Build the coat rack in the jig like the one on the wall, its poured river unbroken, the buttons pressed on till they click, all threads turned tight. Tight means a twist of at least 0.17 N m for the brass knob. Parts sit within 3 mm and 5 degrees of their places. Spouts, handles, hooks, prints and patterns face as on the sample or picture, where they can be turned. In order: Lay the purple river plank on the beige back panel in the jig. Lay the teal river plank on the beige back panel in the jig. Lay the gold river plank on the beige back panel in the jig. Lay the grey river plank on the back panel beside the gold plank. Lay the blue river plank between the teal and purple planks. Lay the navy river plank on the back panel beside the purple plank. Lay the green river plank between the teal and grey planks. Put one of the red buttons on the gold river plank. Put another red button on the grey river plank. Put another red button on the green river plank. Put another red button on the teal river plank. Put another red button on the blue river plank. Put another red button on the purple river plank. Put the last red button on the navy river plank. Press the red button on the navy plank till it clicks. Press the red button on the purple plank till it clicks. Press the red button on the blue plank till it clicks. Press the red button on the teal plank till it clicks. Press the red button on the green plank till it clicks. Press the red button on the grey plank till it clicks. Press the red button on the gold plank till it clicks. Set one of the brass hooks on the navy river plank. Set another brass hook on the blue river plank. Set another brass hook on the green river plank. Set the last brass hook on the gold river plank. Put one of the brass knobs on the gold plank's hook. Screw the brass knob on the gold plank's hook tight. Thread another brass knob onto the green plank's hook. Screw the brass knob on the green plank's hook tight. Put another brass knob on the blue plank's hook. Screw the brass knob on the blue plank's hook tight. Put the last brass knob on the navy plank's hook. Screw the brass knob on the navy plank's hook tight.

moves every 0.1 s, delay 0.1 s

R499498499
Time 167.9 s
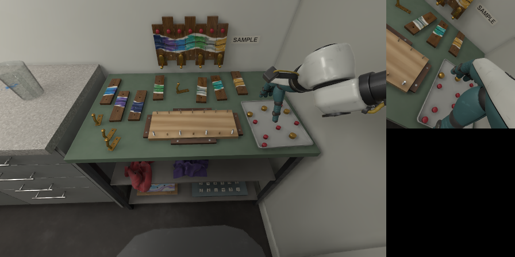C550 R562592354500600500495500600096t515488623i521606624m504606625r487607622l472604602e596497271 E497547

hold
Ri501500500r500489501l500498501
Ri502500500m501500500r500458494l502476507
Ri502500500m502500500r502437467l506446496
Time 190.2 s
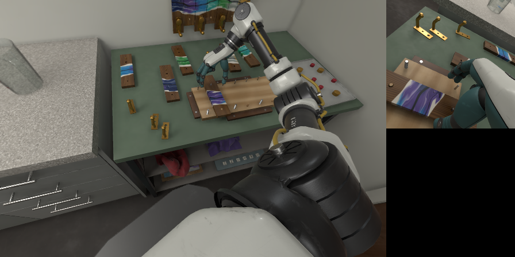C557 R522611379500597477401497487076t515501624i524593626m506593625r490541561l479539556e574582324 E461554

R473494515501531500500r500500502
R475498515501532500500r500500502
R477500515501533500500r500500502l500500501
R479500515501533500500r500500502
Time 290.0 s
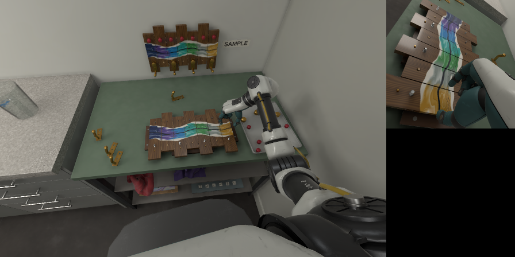C554 R545652370497600493402498519030t515515625i516576625m506544574r490540566l478539559e572612293 E486554

R546504508504512498500t501511498i501489498m500500497r500500497l501500498
R541506507504511498500t500502500i500498500m500500499r500500499l501500500
R533506506503509498500t499498501i499504501m500500501r500500501l500500501
R524505504502506499500t499496501
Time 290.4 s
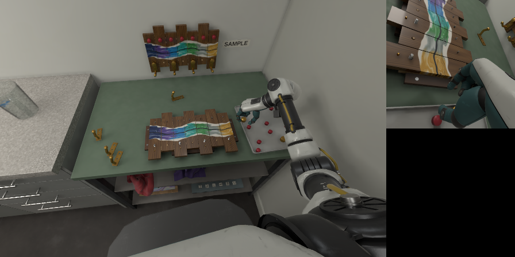C554 R563655374499600498407499536020t516522624i516570625m506544573r490540565l479539558e582608289 E486554

R514502502502504499500r500500501
R505500500t500499500
hold
hold
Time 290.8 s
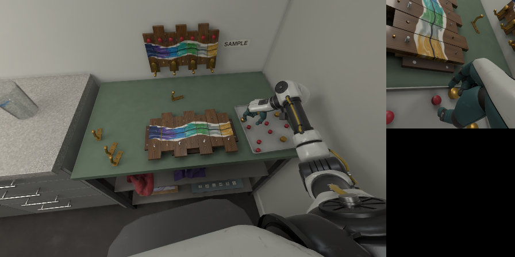C554 R569656375499600500409499541025t515519624i515575625m506543574r490540566l478539560e584607289 E486554

R499500499500507500500t500505500i500495500
R499503499500514500500t500506499i500495499m500500499r500500499l501500499
R499507498500518500500t500504500i500496500m500501500r500499500l501500500
R499510498500517500500t500505499i500495499m500500499r500500499
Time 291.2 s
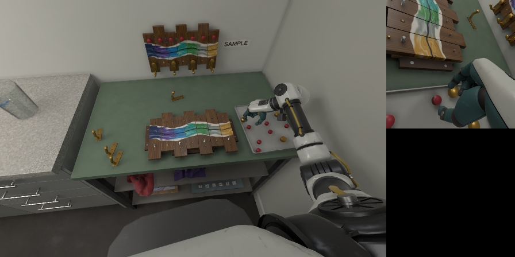C554 R569657375500600500414500552018t515523624i515570625m506543574r490540566l479539559e585609284 E486554

R499515498500511500500t500499500i500501500m500500501r500500501
R499516499t501506499i501494499m500500499r500500499l500500499
R498514499t500498501i500501501m500500501r500500501l500499500
R499509500
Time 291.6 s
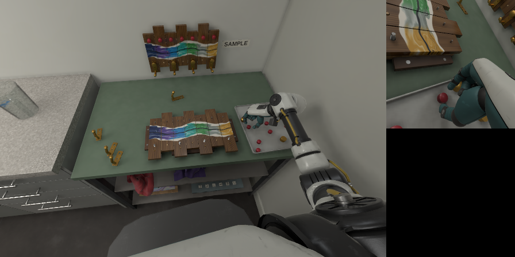C554 R569663375499600500422500563016t515525624i515569625m506543574r490540566l479539559e584611282 E486554

Rl500500501
R499500499t500499500
hold
Rr500500499
Rt500499500i500501500
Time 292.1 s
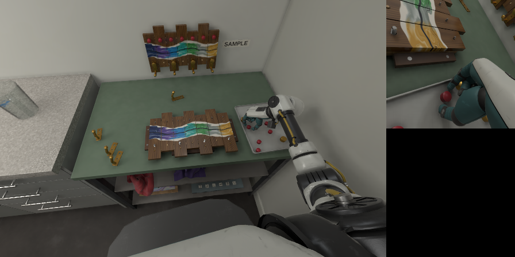C554 R569666375500600500422499563017t515524624i515569626m506543574r490540566l479539560e583612283 E486554

Rt500505500i500494500
hold
Rt500505500i500494500
Rt500505500i501493500
Rt500504500i501493500
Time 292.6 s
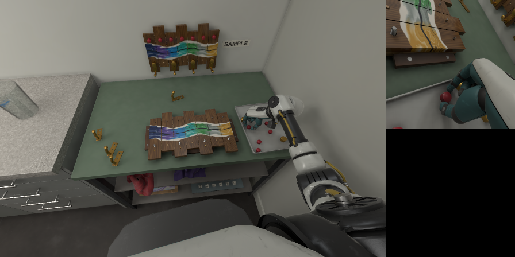C554 R569666375499600500422499563009t515530624i515564626m506543574r490540566l479539560e583612283 E486554

Rt500504500i501492499
R500500498t500502499i500495498
Rt500507498i501491497m500500498r500500499l500500498
Rt501512496i502488496m500500497r500500497l501500497
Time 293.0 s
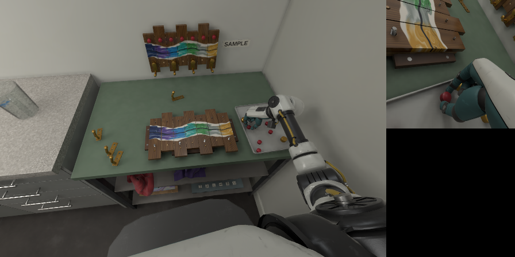C554 R569666375499600500422499563006t515530624i515561626m506544574r490540566l479539560e583612283 E486554

Rt501513496i502488496m500500497
Rm500500497r500500497l501501497
Ri502488496m500500497r500500497
Rt501511497m500500497r500500497l500500498
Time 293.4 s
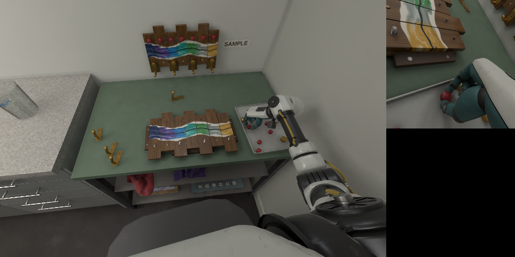C554 R569666375499600500422499563005t515532624i516560626m506544570r490540562l479540556e583612282 E486554

Rm500500497r500500497l500500498
hold
R499498499m500500497r500501497l500501498
R499492499
R496486500500499499500m500500497l500501498
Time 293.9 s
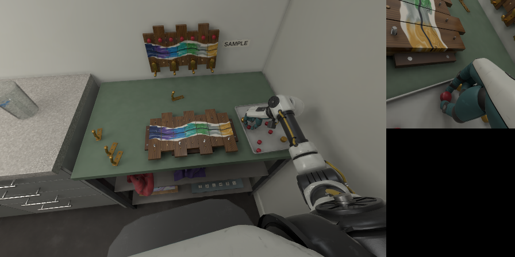C554 R569665375499600500422500563006t515531624i516560626m507544566r490540558l479540553e583612282 E486554

R486480504500497499500
R474477508500494500500m500501498r499501499
R465476512500492500500
R459476514500491500500
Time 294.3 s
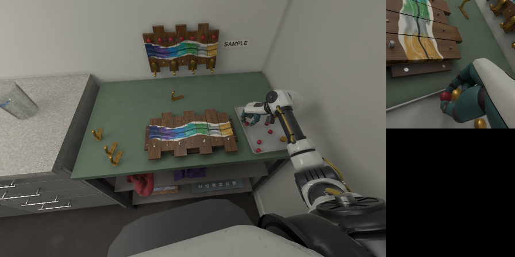C554 R562658377500600500418500558006t515531624i516560626m507545564r490541557l478541552e578612287 E486554

R456477515500490500500t502512497m500500499r500502499l500501499
R455481516500490500500
R460493514500491500500
R467504511500492500500
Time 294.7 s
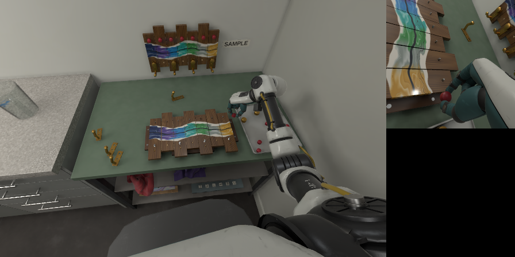C554 R546651383500600500412500547006t515531624i516560626m507545563r490543556l478542551e566612295 E486554

R479511505500495500500
R491511501t502508498i501492498
R498507499t501505499i500495499m500500501r500500501l501499501
Rm500500502r500499502l501499502
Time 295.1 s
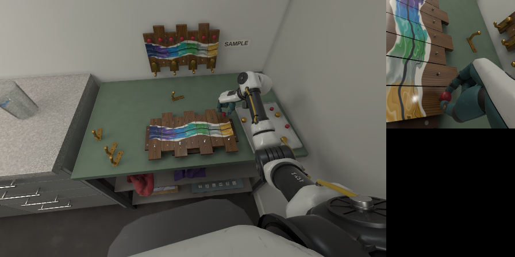C554 R537655386500600500409500540006t516531624i516561626m507545563r490543556l478542551e557611300 E486554

Rm500499503r500499502
Rt501506498r500499502l500499502
hold
R499499499
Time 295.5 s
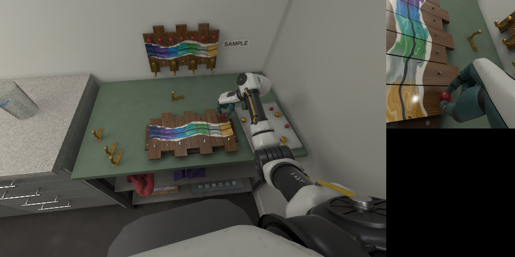C554 R537655386500600500409500541006t516531625i515561626m507544565r490542558l478541553e557611300 E486554

R500502500
R500504500
R499503500
R499502499
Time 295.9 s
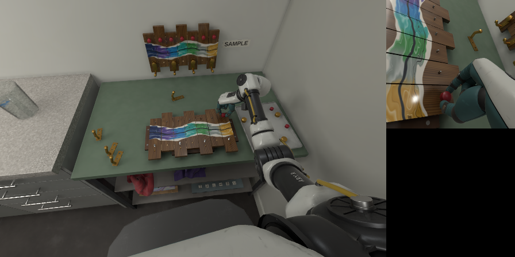C554 R537656387500600500409500541006t516531624i515561626m507544565r490542559l478540554e556611300 E486554

R499501499
hold
R500499498
Rt499506499m500500501
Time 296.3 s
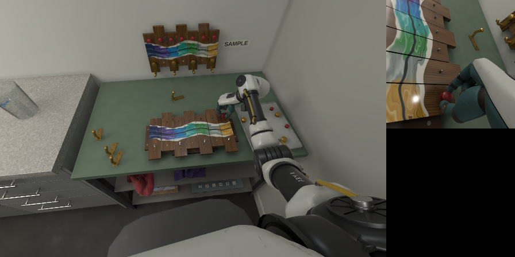C554 R537658387500600500409500541006t516531624i515561626m507544565r490542559l478540554e556611300 E486554

hold
R499498499
Rt501504499i501495499
R499499499t500501500i500498500
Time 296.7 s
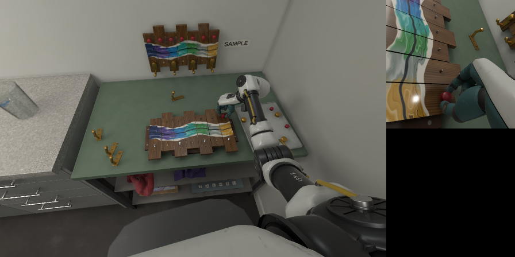C554 R537658386500600500409500541006t515531624i515561626m507544566r490542559l478540554e556611300 E486554

R499500499t501499500i500501500
R499499499t500497500i499503500
R499496499t500495500i499505500
R500490499t500487500i500514499m500500502r500500502l500500502
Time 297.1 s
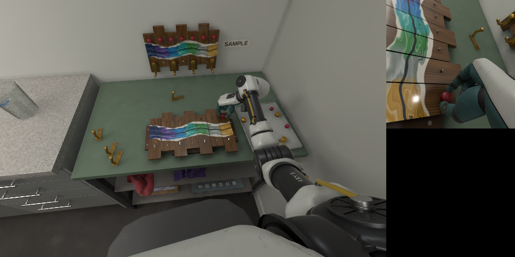C554 R537658387500600500409500541010t515529625i515563626m507544566r490542559l478540554e556611300 E486554

R501484499t500491500i500512499r500500503l500500503
R507478500500505500500i500507499m500500502r500500504l500500503
R515476503499512500500m499500506
R525484506499520501500r500500502l500500502
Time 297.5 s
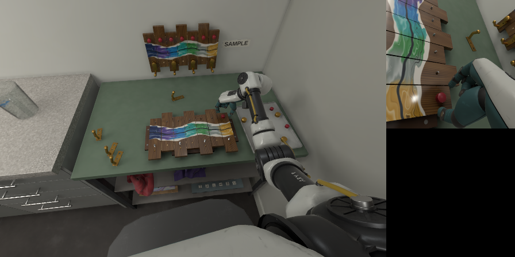C554 R539652387500600500411500545025t515519625i515575625m507544569r490541563l478540557e560611300 E486554

R533493508498526501500r500500502
R537499508498528501500l501500501
R538501509499529501500r500499501
R539503509499530502500r500499501l501499501
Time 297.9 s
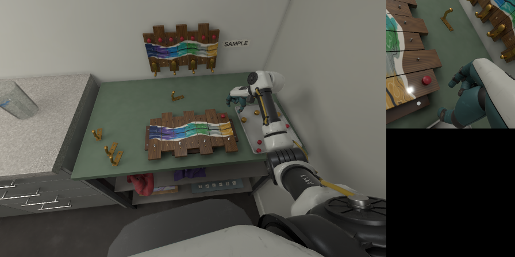C554 R551649390498600497429500570026t515519625i515575625m506543574r490541565l478540558e566611298 E486554

R537503509499529502500
R537503509500529502500
R537503508500529501500r500500501
R538503508500529501500
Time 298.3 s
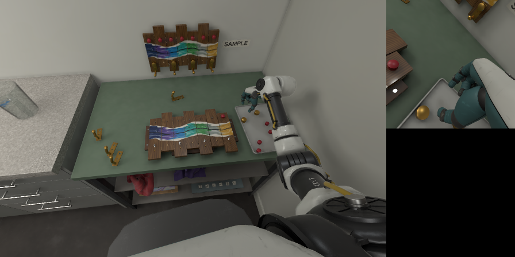C554 R569652395493600498470500595026t515519625i515575625m506543574r490540566l479539559e573610294 E486554

R538502509500530502500
R538502509500530502500
R537502508501529502500
R537502508501529502500
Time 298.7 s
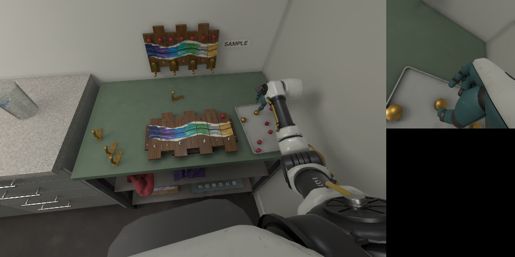C554 R583653399490600500507500600026t515519625i515575625m506543574r490540566l479539559e574609295 E486554

R537502508501529501500
R533502507501526501500
R528502506501523501500
R521500505501518501500
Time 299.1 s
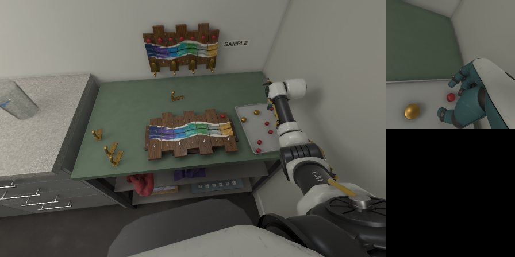C554 R600655403488599506549500587026t515519625i515575625m506543574r490540566l479539559e572604301 E486554

R514500503500513500500
R506499500
hold
hold
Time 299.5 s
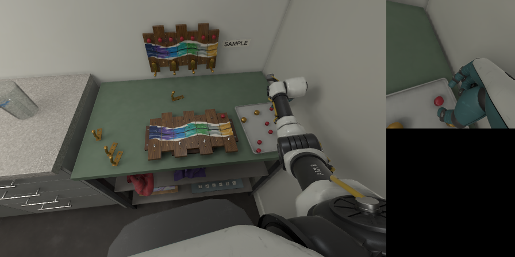C554 R606656405489599508562501578026t515519625i515575625m506543574r490540566l479539559e570602304 E486554

hold
hold
R499506500t500505500i500495500
R499514500
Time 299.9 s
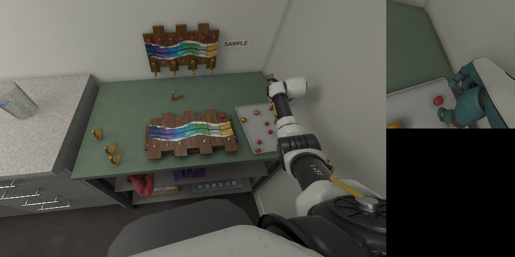C554 R606657405489599508562500578024t515520625i515575625m506543574r490540566l479539559e570602305 E486554

R499518500t500505500i500495500
R499516499501501500500t500505500i500495500
R499512499t500504500i500495500
R499508498t500505500i500495500
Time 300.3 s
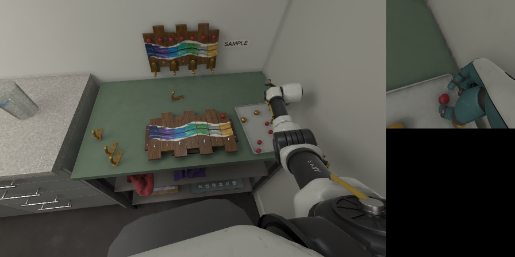C554 R606665405489599509563500578015t515526625i515568625m506543574r490540566l479539559e567600308 E486554

R499502498t500505500i500495500
Rt500505500i500495500
Rt500505500i500495500
Rt500505500i501494500
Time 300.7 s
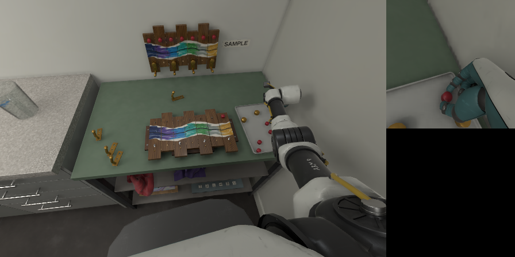C554 R606666405489599509563500578008t515531625i515564626m506544574r490540566l479539559e566599309 E486554

Rt500503499i500497499
R499499498t500507498i501494498m500500499r500500498l500500499
Rt500511496i501490496m500500497r500500497l500500497
Rt501512496i502489496r500500497l501500497
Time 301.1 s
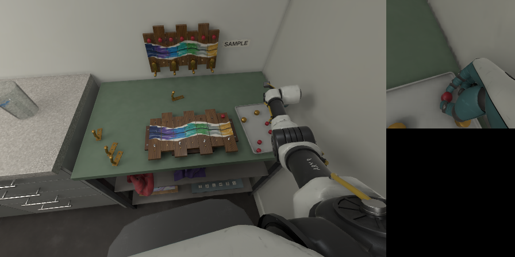C554 R606666406489599509563500578006t515531625i516562625m506544573r490540565l479539559e566599309 E486554

Rt501513496m500500497r500500497
Rm500500497r500500497l501501498
Ri501490497m500500497r500500497l500500498
R499497498m500500497r500500497l500500498
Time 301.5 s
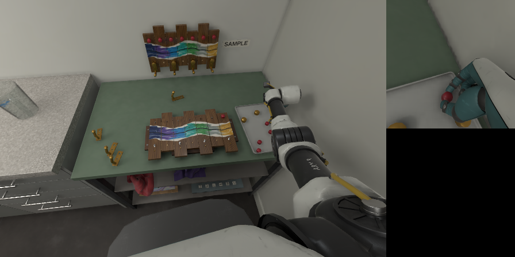C554 R606666405489599509563500578005t515532624i516561625m506544569r490540561l479540555e566599309 E486554

R499496498m500500497r500500497l500500498
R495491498500499500500
R486482496500497500500m500500497r500501498l500501498
R475478492500495500500
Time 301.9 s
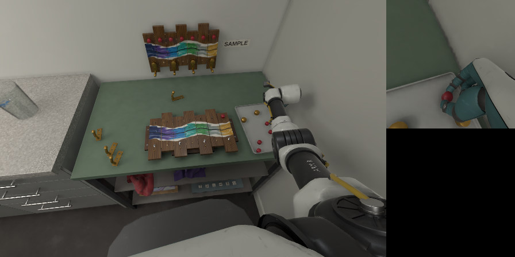C554 R604664405489599508562500578005t515532624i516561625m506544566r490540558l479540553e567600307 E486554

R461480488500493500500
R450484486500491500500m500501498r499501499l500501499
R444487486500490500500
R443489486500490500500
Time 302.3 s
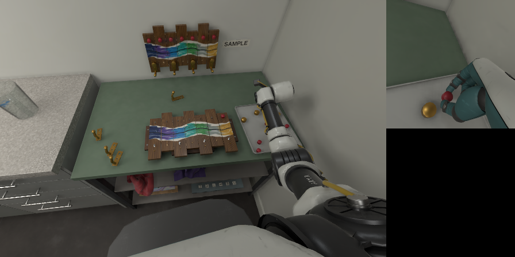C554 R585657400489599507552500586005t515533624i516561625m506545563r490542557l478541551e566612295 E486554

R443491486500490500500r500501499
R445491486500490500500
R445491486500489501500
R444491486500489501500t501510497i501490497
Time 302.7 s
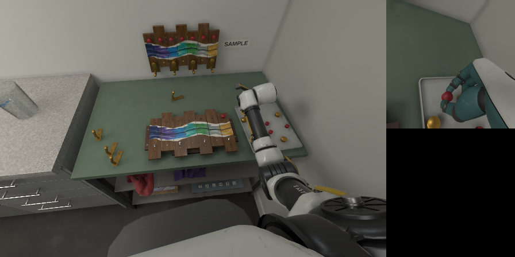C554 R562653394488599506539500592005t515533624i516561625m506545563r490542556l478541551e557619289 E486554

R444491486500490500500t501511497
R445491486500490500500t501509498i501492498
R445491485500490500500t501506499i501495499m500500501
R447494486499491500500t501505499m500499502r500500501l500500501
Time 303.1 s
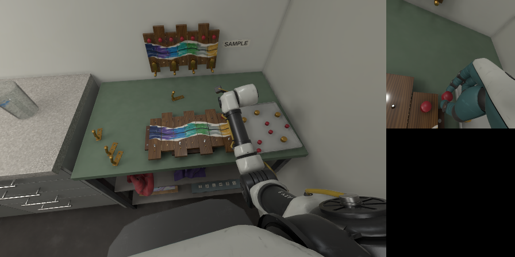C554 R542651390487599504526499596006t515533624i515562625m506545563r490542556l478541551e547622286 E486554

R453501488500492501500m500499503r500500502l501499502
R464507491500493501500
R479512494t500505499m500500502r500500502l501499502
R491511497500498500500
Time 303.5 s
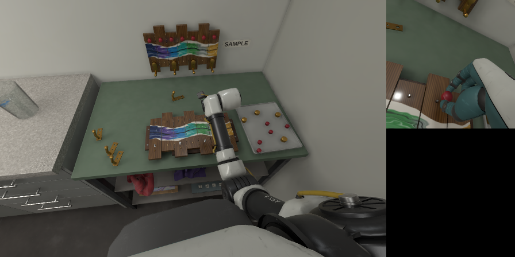C554 R524653385486599502516500599006t516532625i516562625m506544566r490542558l479540553e533624282 E486554

hold
hold
hold
R500502499
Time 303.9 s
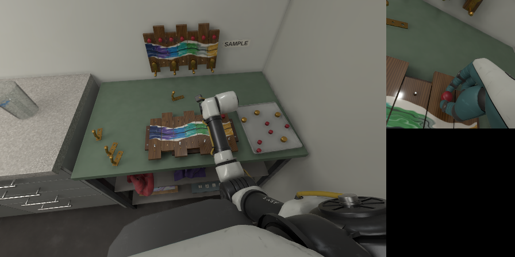C554 R523655385486599502515500599006t516532625i516562625m506544566r490542559l479540554e532624282 E486554

R500505498
R500505498
R500503499
R500502499
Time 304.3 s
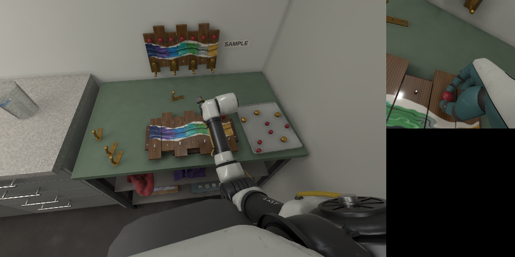C554 R523657385486599502515500599006t516532625i516562625m506544566r490542559l479540554e532624281 E486554

R499501499
R499500499
hold
hold
R499500499t499504499i500496499
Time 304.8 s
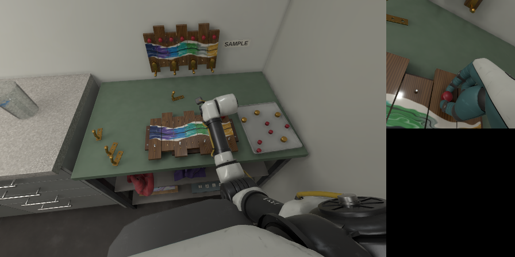C554 R523658385486599502515500599006t516532625i516562625m506544566r490542559l479540554e532624281 E486554

Rt500501500i500499500
Rt500499500i500501500
R499495498t500497500i500503500
R499490498t500495500i500505500
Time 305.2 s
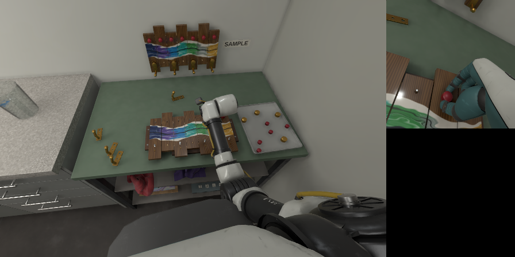C554 R523659385486599502515500599007t515531625i516563626m506544566r490542559l479540554e532624281 E486554

R501484499t500487500i500513500m500499503r500499503l500500502
R506478499t500489500i500510500m500499505r500499504l500499504
R515475498500498499500m500500505r500499504l500499504
R530483498500496498500m500500504r500499503
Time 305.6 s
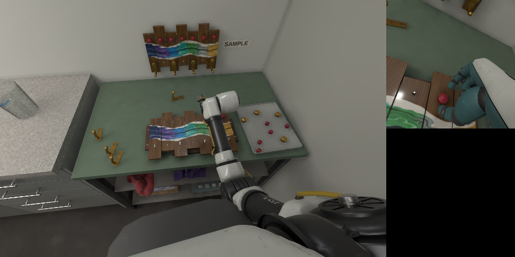C554 R524653385486599502515500599023t515520625i516574626m506543569r490541562l479540556e533624282 E486554

R543493497500495497500m500500503r500500502l500500502
R550501496499495497500m500500502r500500502
R551503496499495497500
R551503497500494497500t500501500r500499501
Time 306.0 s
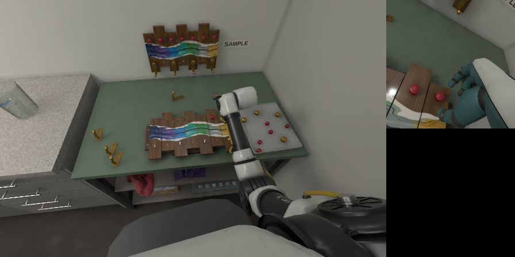C554 R543650384490600501508500600026t515518625i516575626m506543574r490541565l478539559e554624282 E486554

R549503496500494497500
R549504496500495497500
R550504497501495497500
R550504497501494497500
